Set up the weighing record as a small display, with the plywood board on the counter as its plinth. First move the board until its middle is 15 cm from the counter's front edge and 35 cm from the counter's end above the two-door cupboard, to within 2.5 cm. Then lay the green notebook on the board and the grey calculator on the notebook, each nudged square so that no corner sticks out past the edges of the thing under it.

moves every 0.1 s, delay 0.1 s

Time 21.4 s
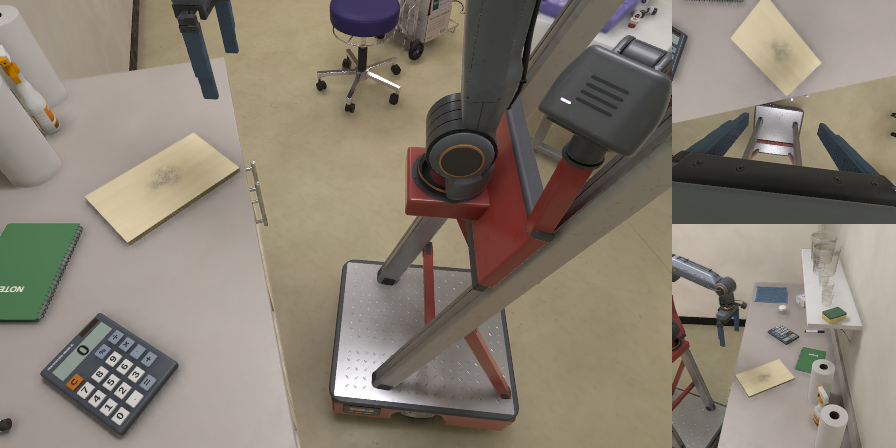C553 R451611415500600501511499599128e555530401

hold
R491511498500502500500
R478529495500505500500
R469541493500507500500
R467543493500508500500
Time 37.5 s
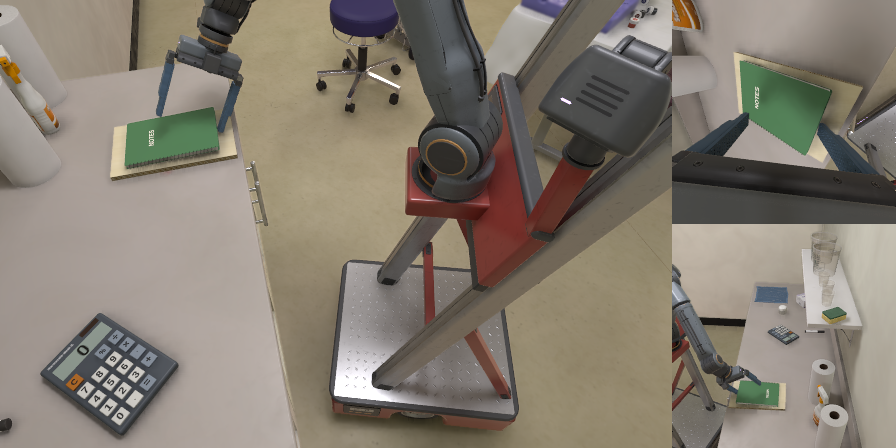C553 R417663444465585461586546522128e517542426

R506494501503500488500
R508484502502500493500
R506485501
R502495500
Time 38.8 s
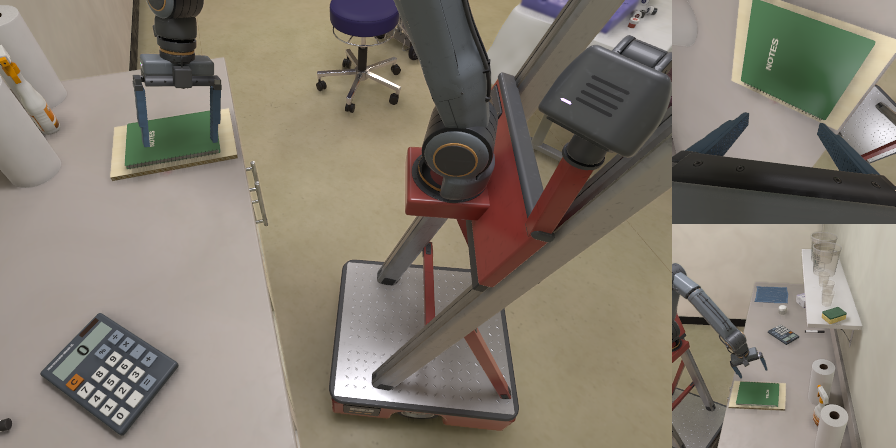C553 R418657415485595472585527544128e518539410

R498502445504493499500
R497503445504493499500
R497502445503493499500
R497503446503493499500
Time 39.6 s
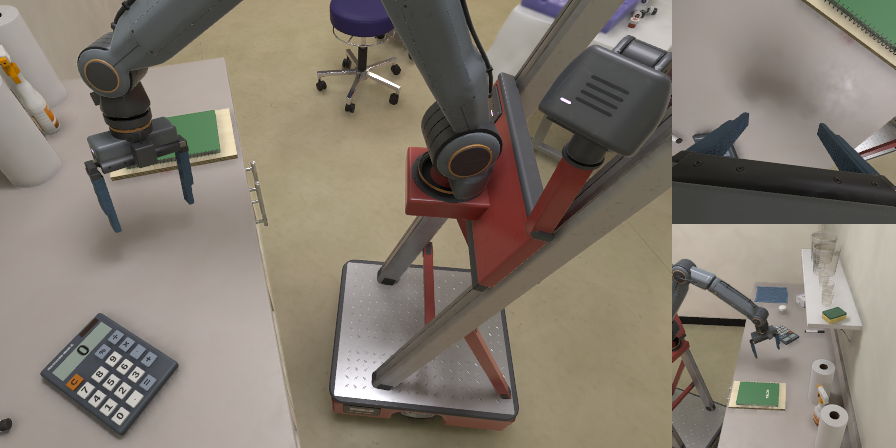C553 R415659368493598482574517565128e512542392

R496502446504493500500
R497502445504493499500
R497503445503493499500
R497503446503493499500
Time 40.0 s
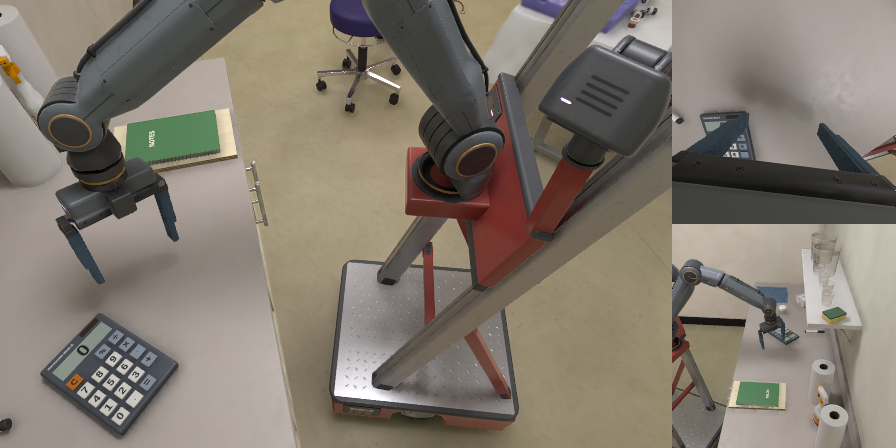C553 R413660345496599488567512573128e506546381

R497503446504493499500
R496503446504493499500
R497503448503493499500
R497506453503493499500
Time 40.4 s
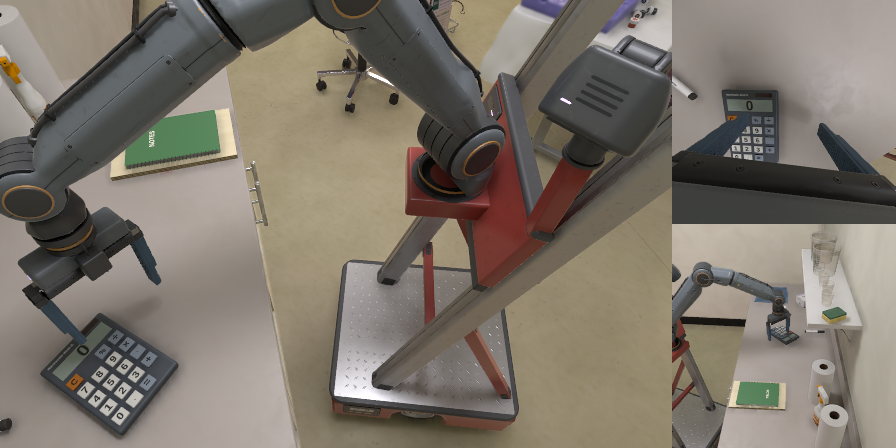C553 R411662321498600494559506580128e499555368

R498510461503493500500
R498516474503494500500
R499517486502496500500
R499512494501497500500
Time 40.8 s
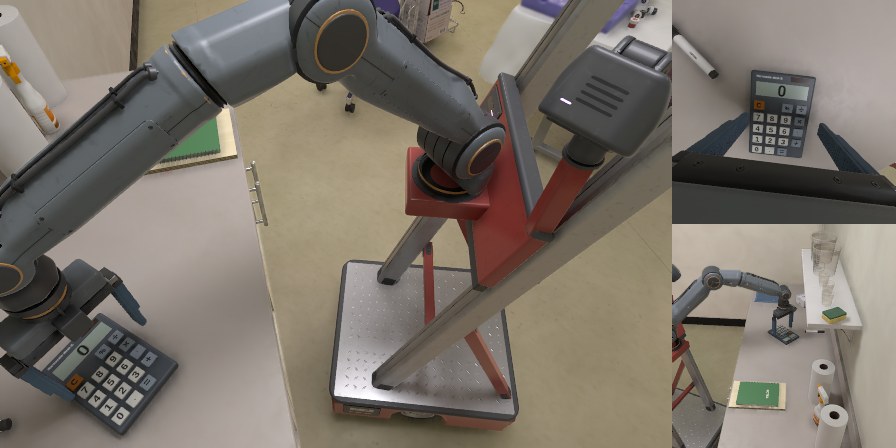C553 R410667307500600500551500586128e495563359

R500504499500499500500
hold
hold
R500500500500500500500
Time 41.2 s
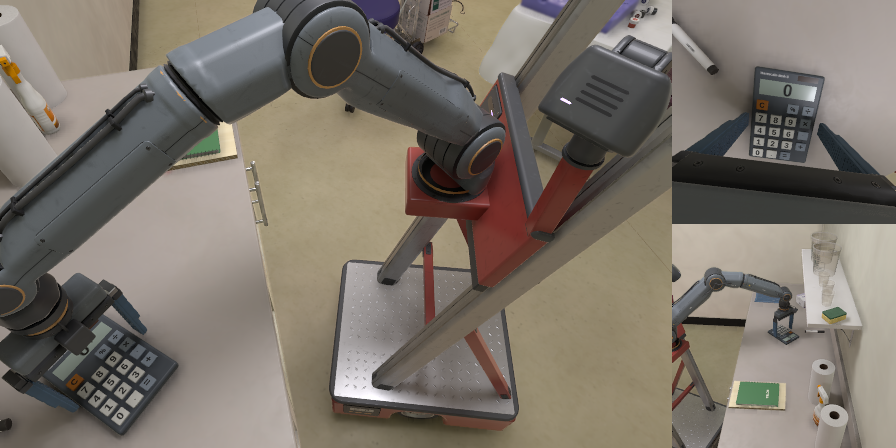C553 R410669306500600500550500587128e494563359

R499501499502500499500
R499503499503500498500
R500504499503500498500
R500504499503500499500
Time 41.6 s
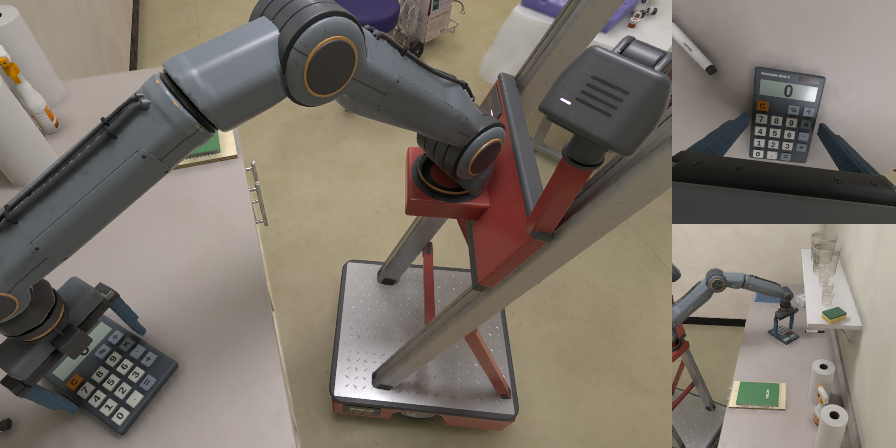C553 R409670305502600503550496586128e492566357

R500505499503500499500
R500505501
R501504502
R502502503
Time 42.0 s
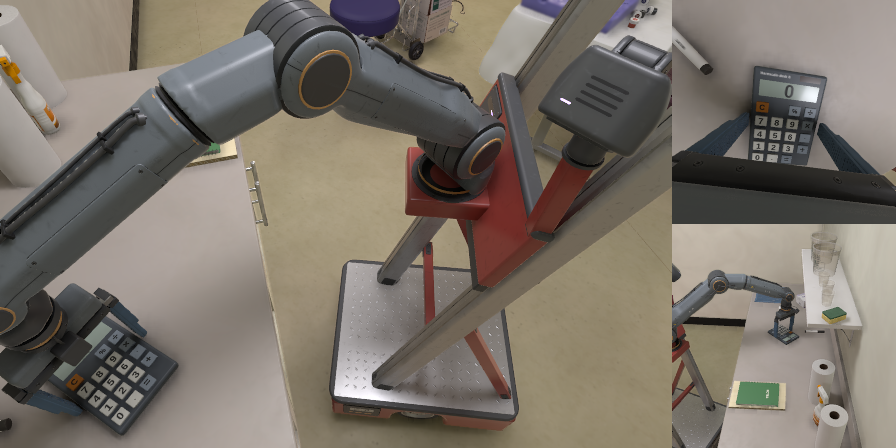C553 R410672306503600506550493586128e491568356

R502502503498500501500
R502503503496500502500
R502503503496500502500
R501504502497500501500
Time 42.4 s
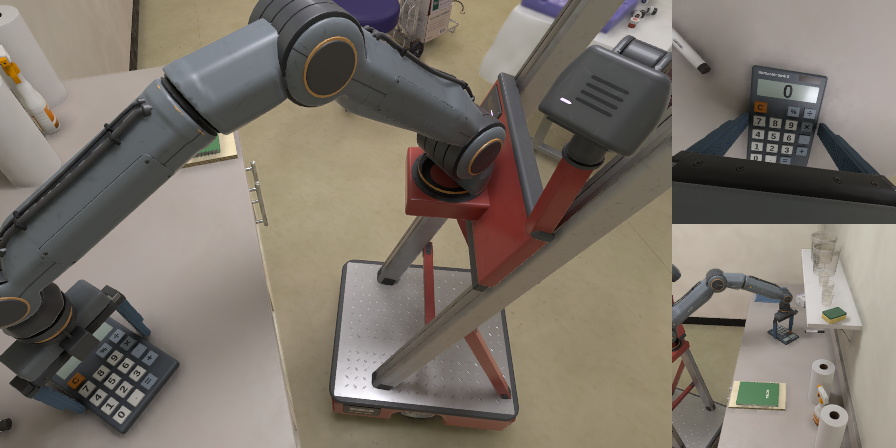C553 R410673306500600501550499587128e493564358

R500505501
R500505501
R500504501
hold
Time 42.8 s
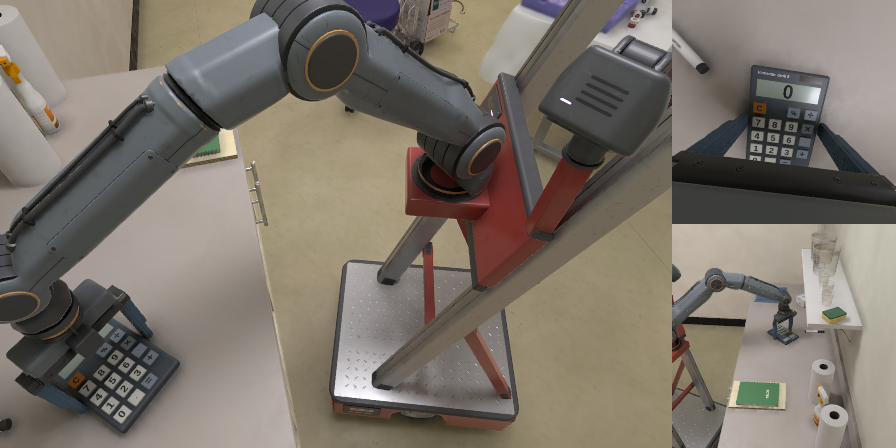C553 R410675306500600500550500587128e493564359

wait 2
R500500500500500500460
R500500500500500500460
R500500501501500500460
hold
R500500500500500500490
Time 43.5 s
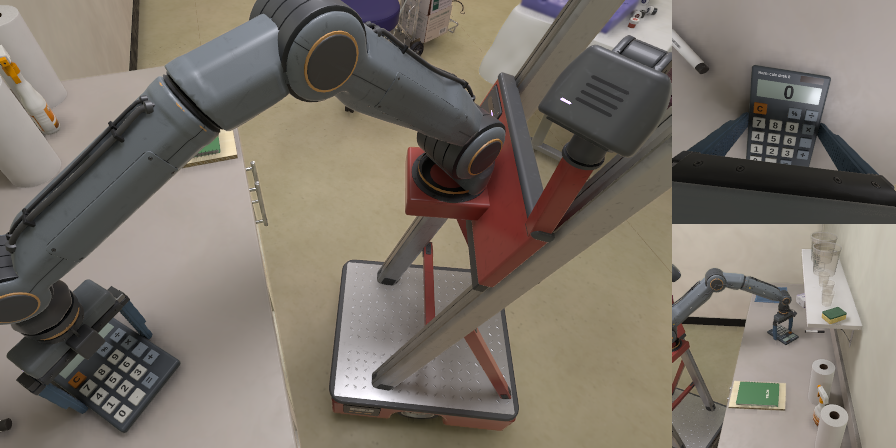C553 R410675307500600500550500587124e493564359

R500500500500500500490
R500492501500500500490
R500476502
R499468512500498500500
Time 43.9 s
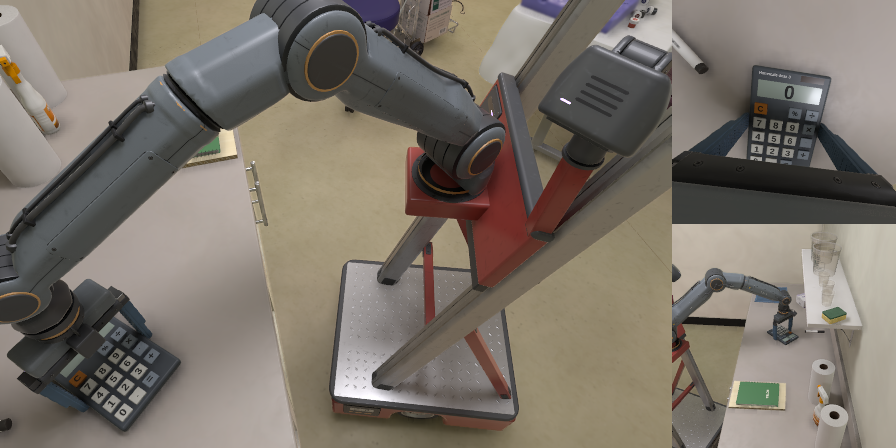C553 R410673307500600500550500587124e494563359

R498471528500496500500
R498482542500494500500
R498491550500492500500
R498498554501491500500
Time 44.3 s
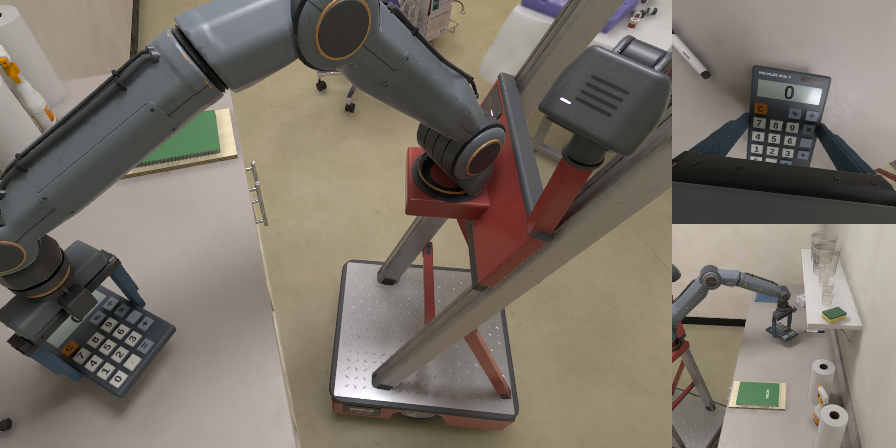C553 R410662320500600499544501590124e498555369

R498499555501492500500
R497499554501492500500
R497499555500492500500
R498500555500492500500
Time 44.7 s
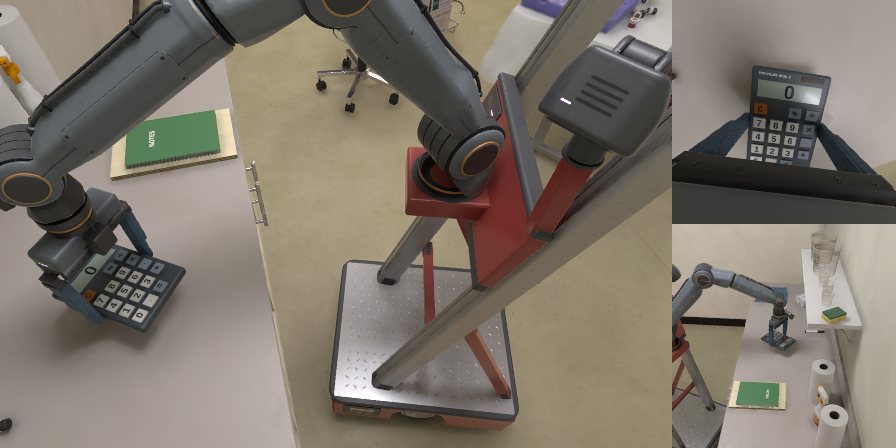C553 R409662344500600500532500595124e501550379

R498499555501492500500
R497499554501492500500
R497499555501492500500
R497500555501491500500
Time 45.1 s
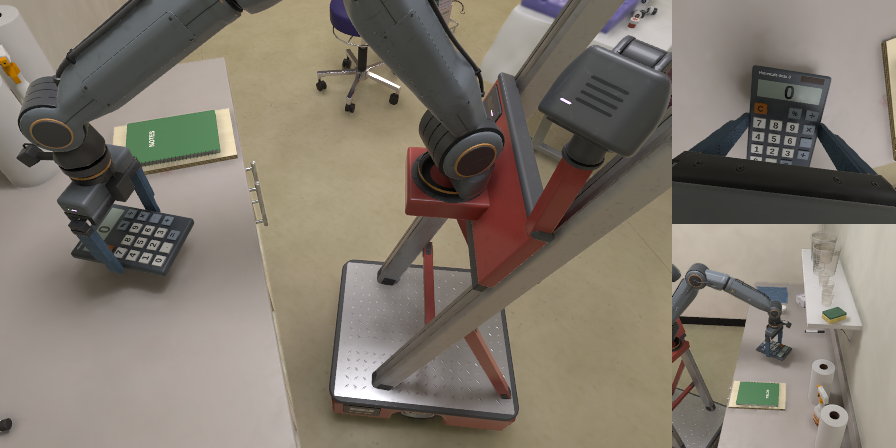C553 R408662368500600499520501598124e502547389

R498500555501491500500
R497499555501492500500
R497499555501492500500
R498499554500492500500
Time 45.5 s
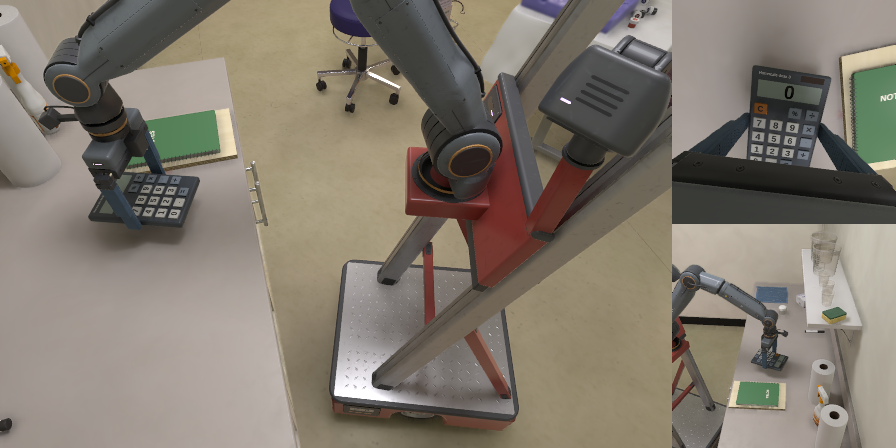C553 R407662392500600500506500600124e503546398

R498499554500492500500
R498499555501492500500
R497500554501492500500
R497499554501492501500
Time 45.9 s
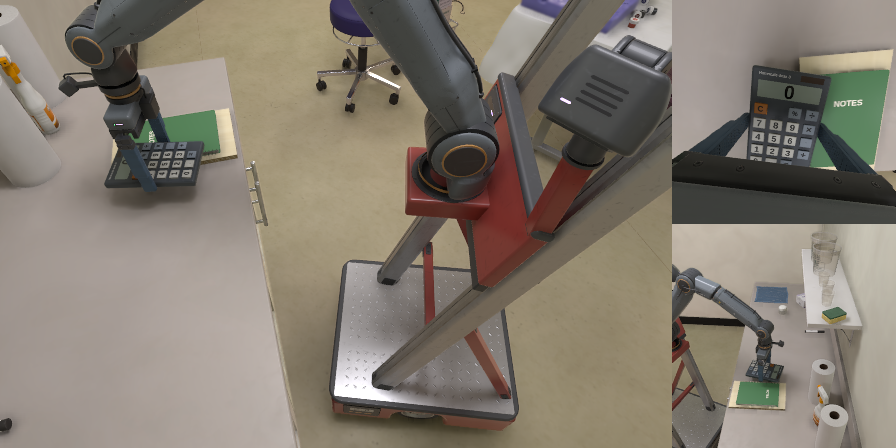C553 R407662415500600499494501600124e502547407

R497500553501492501500
R498503545501492500500
R498508535501493500500
R499512524501494500500
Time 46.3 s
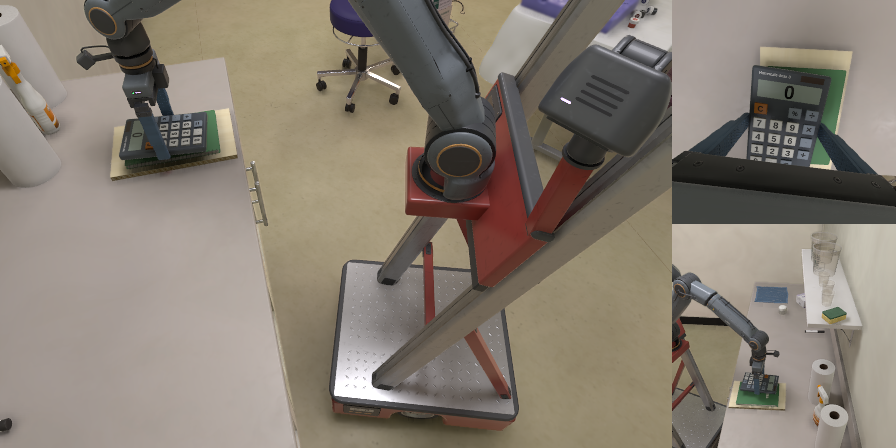C553 R406663436500600500482500598124e499550415

R500514514500495500500
R500512506500497500500
hold
hold
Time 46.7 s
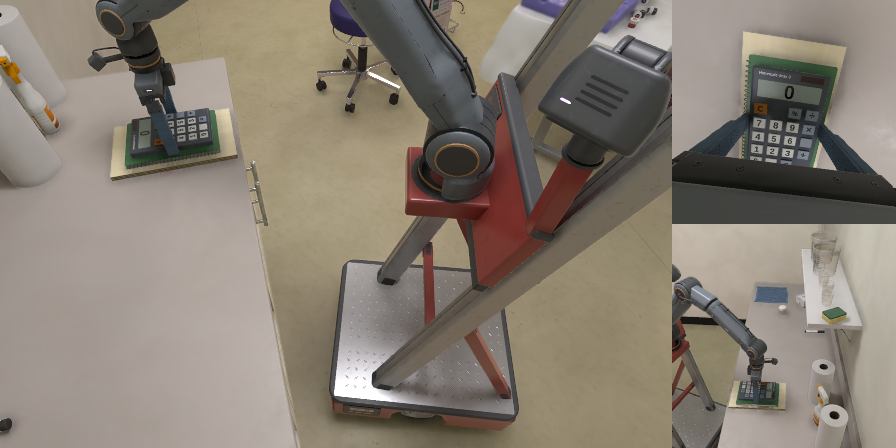C553 R406669442501600500476501597124e497552417

hold
R500501499500500501510
hold
hold
hold
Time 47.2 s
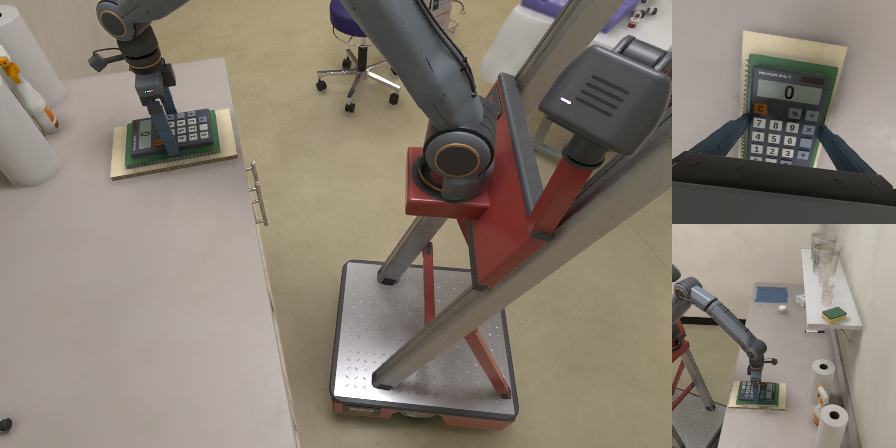C553 R406669441500600499476501597128e497552417

R500498500
R500489500
R500478500
R503466501
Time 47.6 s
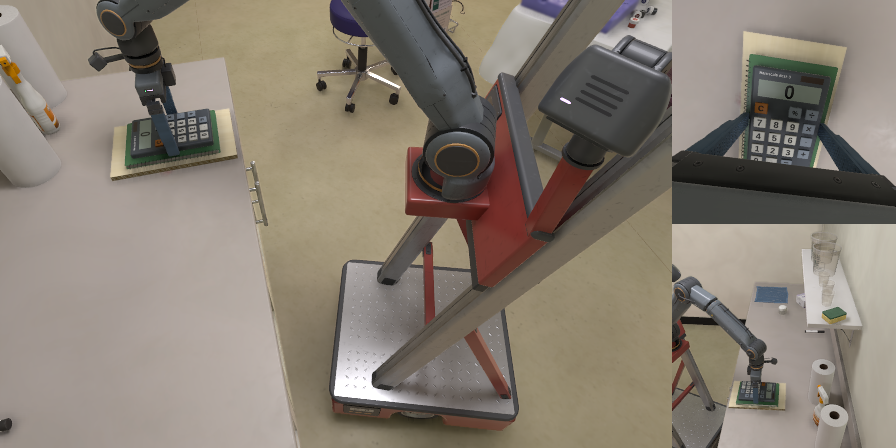C553 R406666441500600500476500597128e499550416

R506458502
R511453503
R512454503
R508470502
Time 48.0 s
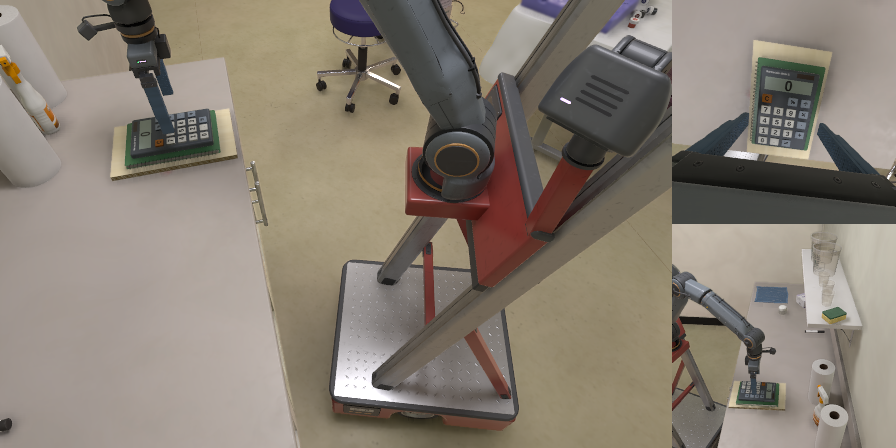C553 R409647442499600500476500597128e508544414

R503491501
hold
hold
R500500500
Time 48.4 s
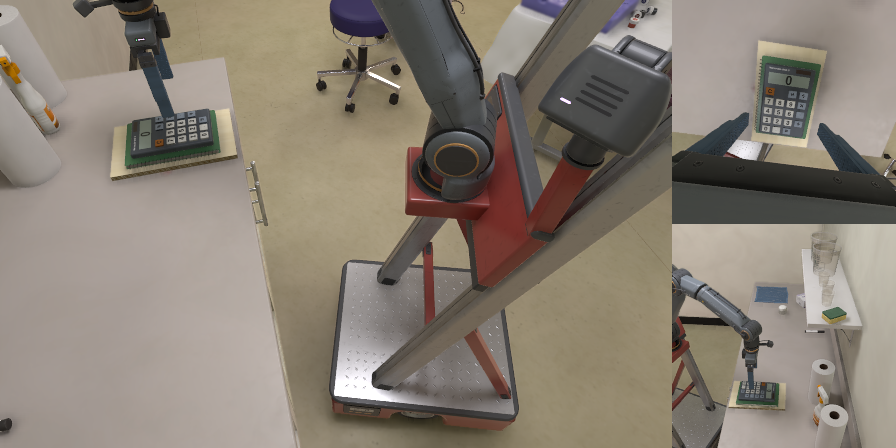C553 R411643443500600500476500597128e509544414

hold
hold
hold
hold
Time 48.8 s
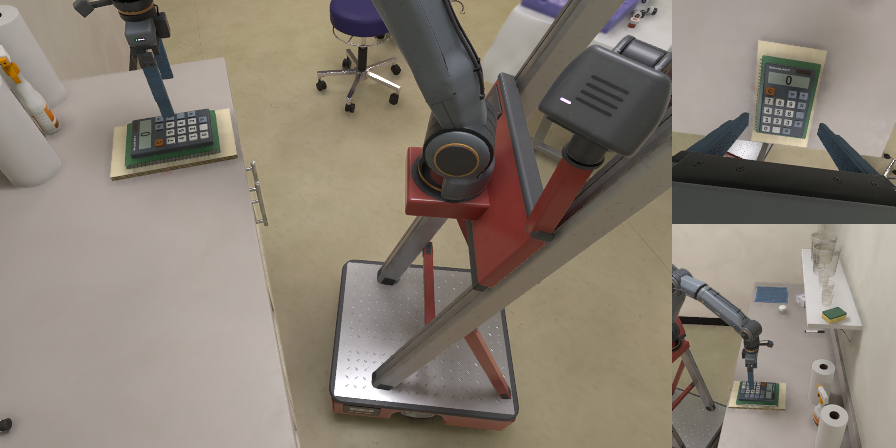C553 R411643443500600500476500597128e509544414

hold
hold
hold
hold
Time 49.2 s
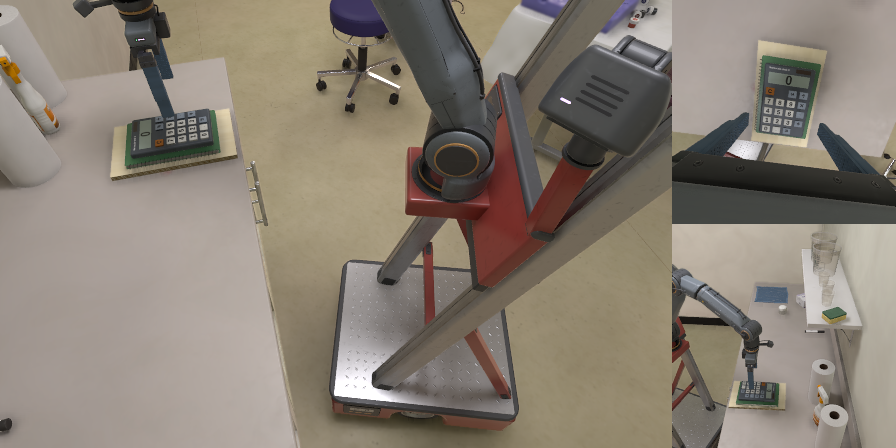C553 R411643443500600500476500597128e509544414

done
